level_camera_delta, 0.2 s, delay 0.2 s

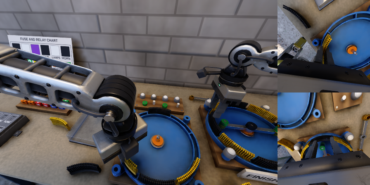R 284 326 305, -1 100 -5, 19 5 98, 42. L -39 338 147, -1 100 0, 82 1 58, 8. Base. Camera 445, 0 63 78, 100 0 0

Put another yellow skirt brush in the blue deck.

R564501610500502500500 L500522500500500500492
